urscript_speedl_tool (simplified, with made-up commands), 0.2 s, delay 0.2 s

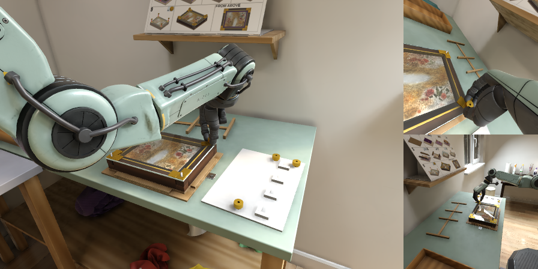R 17 341 635, 1 100 0, -22 0 97, 9, tips 20 41 148, 31 70 149, 7 69 149, -14 51 67. Base. Camera 411, -2 46 89, 100 3 0

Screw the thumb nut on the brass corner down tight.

speedl(in_tool([-0.003, 0.000, 0.000, 0.01, 0.01, -0.92]), a=5)
rq_move(255)
set_thumb([0.000, 0.000, 0.000])
set_index([0.000, 0.000, 0.000])
set_middle([0.000, 0.000, 0.000])
set_ring([0.000, 0.000, 0.000])
set_base([0.000, 0.000, 0.00])
